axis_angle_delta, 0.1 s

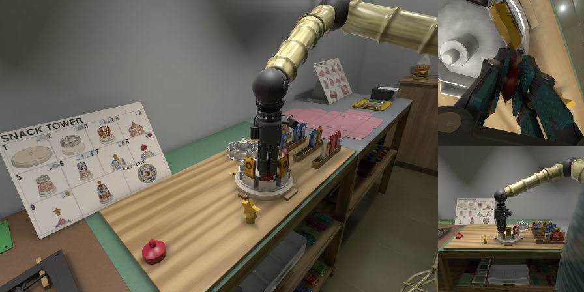R 703 -123 895, 0 1 -100, -13 99 1, 15. Base. Camera 734 480 1246, 16 -89 -42, -99 -15 -5

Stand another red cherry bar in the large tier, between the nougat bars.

position: -0.1 0.0 0.0; gripper: 2.6
base: 0.0 0.0 0.0
